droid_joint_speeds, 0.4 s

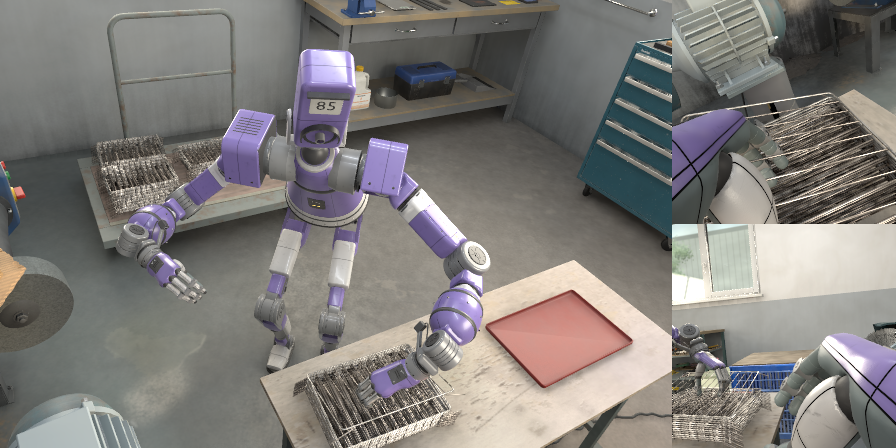R joints 28 41 18 111 114 -70 -26, 429 -216 755, -7 79 -61, 78 43 46, 36, tips 15 21 124, 21 72 126, 4 72 125, -12 73 122. L joints 75 58 -42 83 -79 68 137, 524 276 637, -21 -15 -97, -58 81 0, 58, tips 16 -11 123, 21 -89 125, 3 -77 125, -12 -78 120. Torso joints 218. Base. Camera 1337 228 1738, -79 -10 -60, -20 98 10

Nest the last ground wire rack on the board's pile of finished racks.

[0.00, 0.00, 0.00, 0.00, 0.00, 0.00, 0.00, 0.62, 0.000, 0.000, 0.000, 0.000, 0.000, 0.000, 0.000, 0.000, 0.000, 0.000, 0.000, 0.000, 0.02, -0.02, 0.00, -0.05, 0.00, 0.02, -0.02, 0.38, -0.001, 0.010, 0.001, -0.002, -0.009, 0.002, 0.000, -0.012, 0.001, 0.000, -0.014, 0.001, 0.000, 0.000, 0.000, 0.000]
